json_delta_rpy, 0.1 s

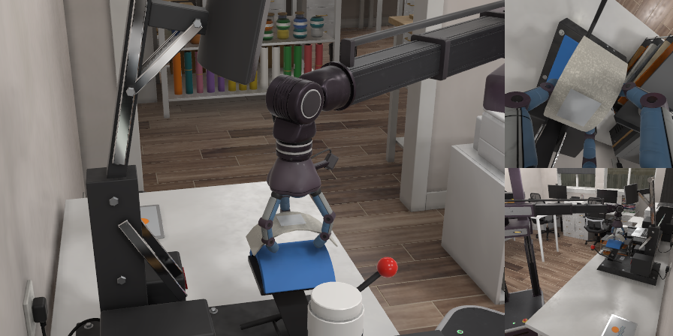R 250 928 290, 0 0 -100, -70 71 0, 81, tips 0 -55 146, 38 24 146, -39 24 146. Camera -298 1859 872, 52 -76 -39, -83 -56 -1

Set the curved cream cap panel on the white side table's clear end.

{"arm": {"position": {"x": 0.6, "y": 0.4, "z": 0.1}, "grip": 0.58}}
